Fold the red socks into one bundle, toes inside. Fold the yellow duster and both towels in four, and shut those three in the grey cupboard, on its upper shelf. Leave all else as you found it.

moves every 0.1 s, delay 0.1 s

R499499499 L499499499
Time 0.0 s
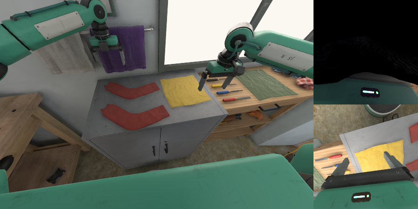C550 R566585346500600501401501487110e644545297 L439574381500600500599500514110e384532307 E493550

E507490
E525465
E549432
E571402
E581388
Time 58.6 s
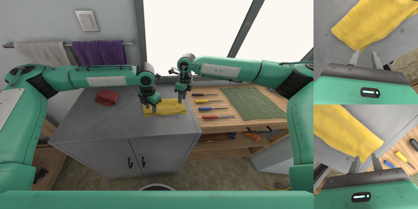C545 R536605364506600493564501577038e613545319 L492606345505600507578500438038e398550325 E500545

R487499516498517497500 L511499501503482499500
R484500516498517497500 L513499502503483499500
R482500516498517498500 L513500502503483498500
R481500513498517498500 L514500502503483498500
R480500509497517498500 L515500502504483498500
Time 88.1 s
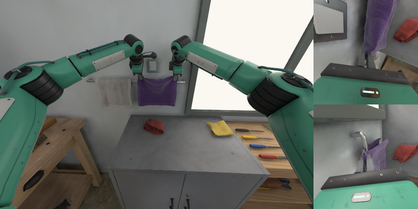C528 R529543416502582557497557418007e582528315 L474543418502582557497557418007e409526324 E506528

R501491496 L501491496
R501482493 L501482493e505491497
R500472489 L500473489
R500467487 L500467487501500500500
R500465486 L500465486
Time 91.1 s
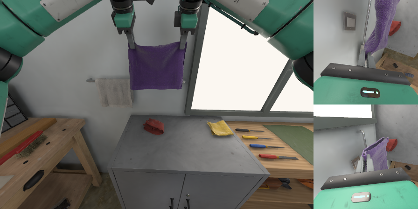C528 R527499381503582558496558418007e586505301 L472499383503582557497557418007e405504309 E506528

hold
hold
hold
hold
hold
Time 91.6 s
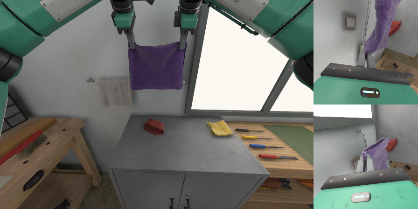C528 R527499381503582558496558418007e586505301 L472499383503582557497557418007e405504309 E506528

hold
hold
hold
hold
hold
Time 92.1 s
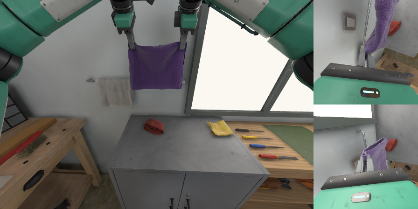C528 R527499381503582558496558418007e586505301 L472499383503582557497557418007e405504309 E506528

hold
hold
hold
hold
hold
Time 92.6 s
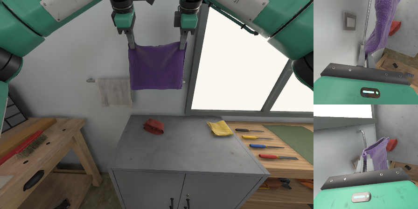C528 R527499381503582558496558418007e586505301 L472499383503582557497557418007e405504309 E506528

hold
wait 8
R507505497 L507506497
R516513497 L514515497
R525521497 L523523497
R530528496499500501500 L528528496
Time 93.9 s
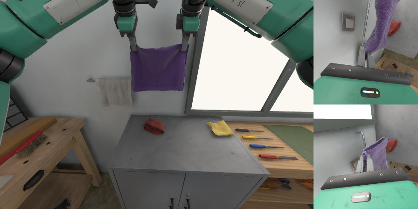C528 R530502381503582558497558419007e591507301 L475503383503582558497558418007e406505310 E506528

R530530495 L528530495e509507510
R528530495 L527530495e509506509
R527531495 L525530494e510507510
R527532495 L524531495e511509511
R526532496 L524532496e512510511
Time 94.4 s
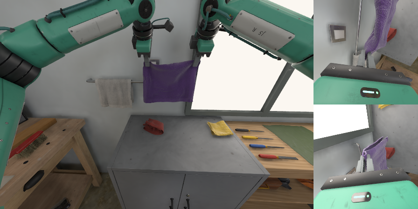C528 R545518379503582557496558418007e610517299 L489519381502582558497558418007e409509315 E506528

R525531496 L525532496e513511511
R524532496 L524531496e514511511
R523532496 L523532497e515511511
R524533498e522519490 L524533499e517512512
R525533501 L525533501e519513512
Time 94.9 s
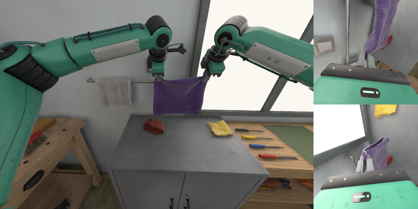C528 R560538378503582558496558418007e627530293 L504539380502582558497558418007e418514321 E506528

R524533502 L524534502e520514512
R523535503 L523534503e519515512
R521535503 L520534502e517515511
R517535501 L516535501e515516510
R511536498 L511537499e510517509
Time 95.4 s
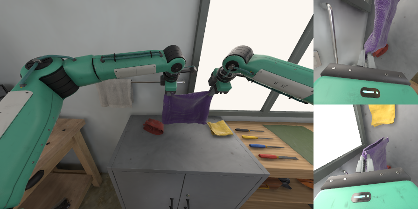C528 R572555380503582557496557418007e635539288 L516556382502582558497558418007e425520326 E506528

R506537495 L507537496e506517509
R503537491 L503537491e502517508
R500536485 L500536485e499515506
R499534478 L498534478e497513505
R498530473 L497530474e497511504
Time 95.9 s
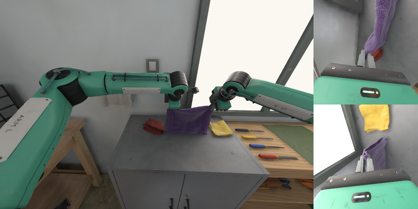C528 R576576377503582557496557418007e642549283 L520577379502582558497558418007e428528330 E506528

R497529470 L497530470499500500500e498511504
R497529468499499500500 L497529468e499512504
R497529468 L497529469e500511504
R497528470 L497529470e502510504
R497528470 L497529470e504510504
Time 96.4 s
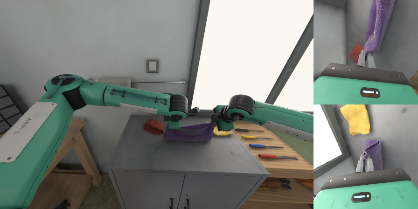C528 R576593362502582557497557418007e648556275 L519594364502582557497558418007e427533332 E506528

R498528469 L497528469
R498527468 L498527468
R497525468 L498526468
R497524466 L497524467
R498522466 L497522466
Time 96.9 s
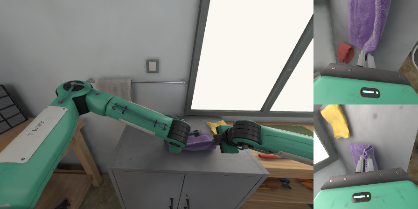C528 R575609345502582557497558418007e653563266 L519610347502582558496558418007e430540334 E506528

R498518467e506506485 L498519467e513508503
R498515469e505503487 L498516470
R498511475 L498511476
R498507482 L498507482
R498503491 L498503490
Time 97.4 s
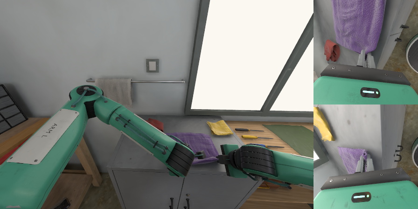C528 R574618329502582558497558418007e656566259 L518619332502582558496558418007e437544336 E506528

R499501497
L499500499
hold
R499499499
hold
R498499499 L498499500
R497499500
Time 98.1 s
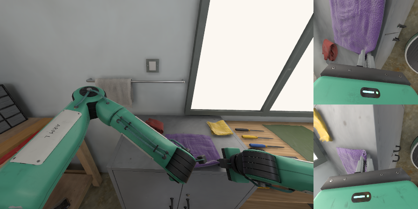C528 R574619327502582557497557418007e657566257 L518620329502582558496558418007e438544336 E506528

hold
hold
hold
E493508
E474531
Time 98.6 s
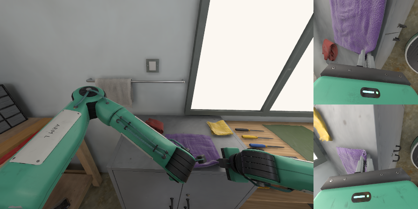C528 R574619328502582557497557418007e656566258 L517620329502582558497558418007e438544336 E506528

E451559
E436578
E438576
E456554
hold
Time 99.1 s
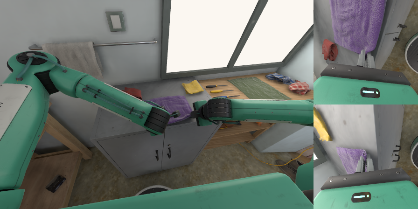C546 R545612346487582556518557420007e643560300 L491613333487582556518558420007e412538318 E491546

hold
hold
hold
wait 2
R499497501500500500510 L498498501500500500510
R498496503500500500522 L498497503500500500522
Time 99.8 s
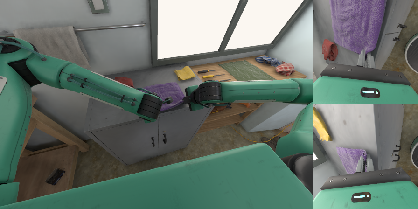C550 R539611349484582555522557421007e639558309 L485612333484582555522558421007e407536314 E488550

R498495504 L498496504
R498495503 L498495503500500499500
R500492498497500499500 L500490496497500499500
R501489492493500498504 L502485490493500498505
R502485491490498497500 L502481490491497497500
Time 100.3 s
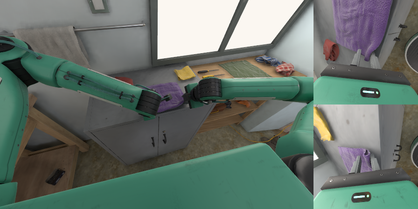C550 R539609350485583553523556420029e639557309 L485610334485583554522556420029e406535313 E488550

R501481493489496496500 L500479493490494496500
R500480497489493495500 L499478496489492495500e491492495
R500481500489491495504 L499479497489491495503
R501481504490490496500 L499481499489490495500
R501482507490490496500 L499484500490490495500
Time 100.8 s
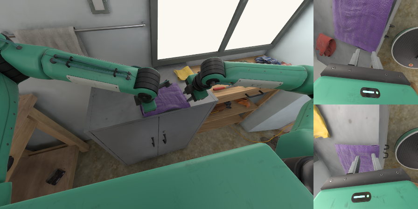C550 R540600348488593535534537414037e637552311 L485599331487593535535537414037e402532311 E488550

R500483511491490496500 L499486501491491496500
R499485512492491496500 L499489502491493497500
R499488511494494497500 L498493503493494497500
R499491509496496498500 L499495502496496498500
R500495505498498499500 L499497500498498499500
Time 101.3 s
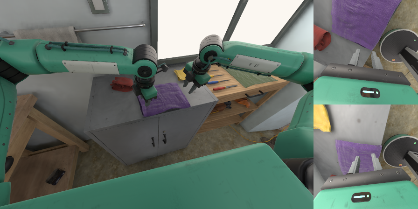C550 R540592353490598517551520416037e633548315 L485593332490598517551519416037e399533310 E488550

hold
hold
hold
R497500507500496499503 L501500499500496499503
R495500515499491499500e491498509 L503501500500491499500
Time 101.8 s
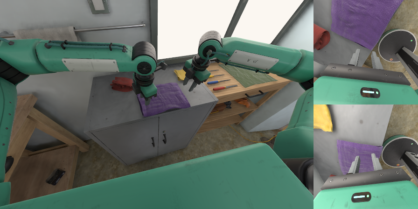C550 R540591355490598515552518417037e632548316 L485592333491598514552517417037e399533310 E488550

R492501523498487499500e487498513 L505502501500487498500
R490501528498484499500e483498516 L507502501499484497500
R489502528499483498500 L509503500499483497500
R489502526499483498500 L509503500499483497500
R488502523498483499503 L509504501499483497503
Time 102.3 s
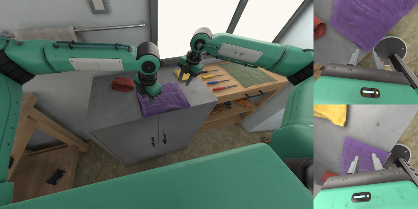C550 R536592368490599509572513432040e625547323 L489594333491599511572514432040e402534312 E488550

R488503521498483499500 L510504501499483497500
R488504519499483499500 L511505501499483498500
R488504516499483499500 L511505502499483498500
R488504511498483498500 L512505502500483497500e510503504
R487505508498483498503 L512506502500483497503e508501503
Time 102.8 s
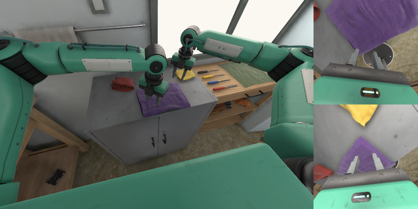C550 R530594379491600501590509458043e615548331 L494597335493600506591509459043e408536314 E488550

R484506506499483498500 L511506503501483497500
R482507504499483498500 L512507504501483498500
R478508502499483498500 L513508505501483498500
R474510501499482498500 L514509507502483497500
R470511499499482498500 L514510507502483497500
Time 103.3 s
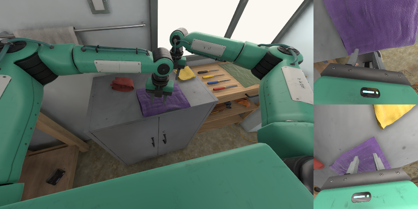C550 R521598383495600495599504489046e603549337 L501601337495600506599505490046e414538316 E488550

R467512497499483498500 L514510507502484498500
R468512496499485498500 L514510507502485498500
R471511495499486499503 L513509507502486498503
R477508494499489499500 L510507505501489498500
R484505495500493499500 L507505503501493499500
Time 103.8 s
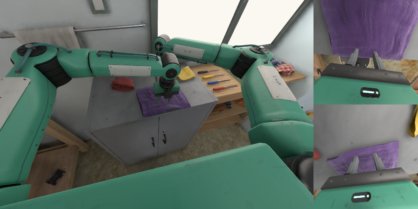C550 R505605382501600492598501520049e587552344 L509607342497600508598501520048e421541318 E488550

R491502497500496500500 L503502501501496499500
hold
L499499499500500500500
hold
hold
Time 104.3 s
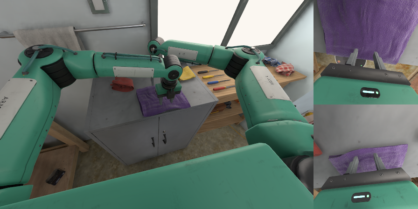C550 R501607381502600491596500528049e583553345 L511608343497600508596500527049e423542319 E488550

hold
R500507494 L499507495
R500515490 L499514492e501506501
R500516492 L500515494e501506501
R500512496 L499512498
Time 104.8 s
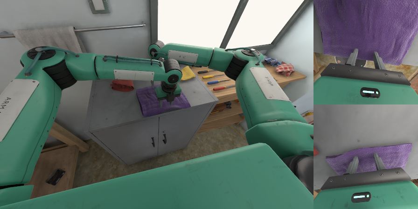C550 R501611379502600491596500527049e584555345 L511612342497600508596500527049e423543319 E488550

R499508498 L499508499
R499505499500500500497 L499505499500500500497
hold
R500504499 L499503499
hold
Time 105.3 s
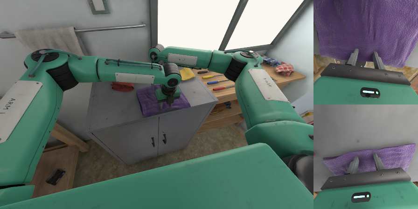C550 R501614379502600492596501527046e584557345 L511615342497600509596500527046e423545320 E488550

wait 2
R499504499500500499503
L499503499500500500503
hold
R500504499500500500497
R500504499500500500493 L499503499500500500493
R500503499
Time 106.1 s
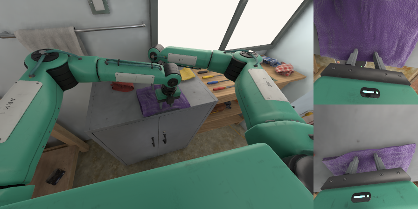C550 R501614379502600492596500527048e584556345 L511615342497600509596500527049e423545320 E488550

R500503499499500500492 L499503499500500500492
hold
R500503499500500500493 L499503499500500500493
hold
R499503499500500500492 L499503499499500500492
